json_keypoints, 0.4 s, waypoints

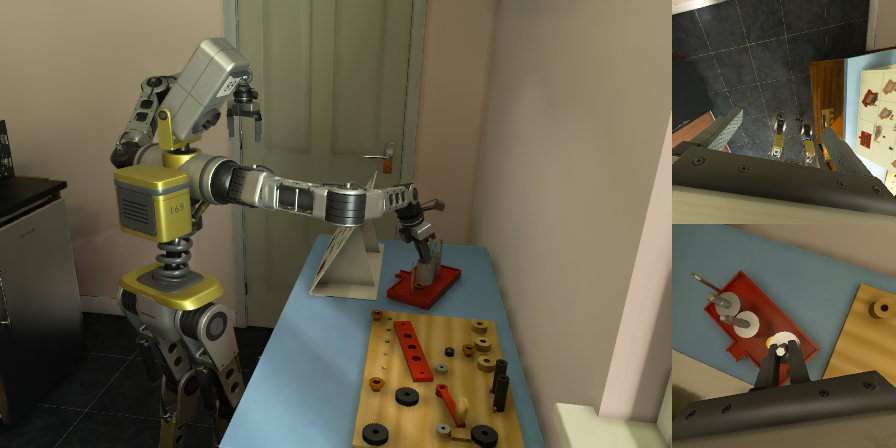R 387 -577 1000, 35 -22 -91, -54 -84 0, 13. L 498 179 1226, 0 0 -100, 0 -100 0, 110. Base. Camera -972 -1106 1626, 80 49 -35, 53 -85 3
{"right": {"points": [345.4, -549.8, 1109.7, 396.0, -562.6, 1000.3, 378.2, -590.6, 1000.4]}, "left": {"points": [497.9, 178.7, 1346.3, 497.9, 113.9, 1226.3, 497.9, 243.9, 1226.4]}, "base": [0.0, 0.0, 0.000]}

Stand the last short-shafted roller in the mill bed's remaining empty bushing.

{"right": {"points": [363.1, -527.9, 1107.4, 411.8, -543.8, 998.5, 401.7, -561.2, 998.3]}, "left": {"points": [497.6, 179.4, 1346.3, 497.6, 114.4, 1226.3, 497.6, 244.4, 1226.3]}, "base": [-0.1, 0.0, 0.000]}
